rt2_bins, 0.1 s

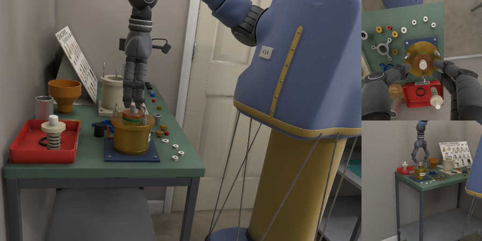R 666 -20 163, 0 0 -100, 47 88 0, 54, tips 0 -39 177, 15 38 178, -15 38 178. Camera 1015 742 400, -53 -78 -33, -85 52 13

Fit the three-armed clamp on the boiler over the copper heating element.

0 126 124 134 128 128 139 164 128 128 128 128 128 128 128 128 128
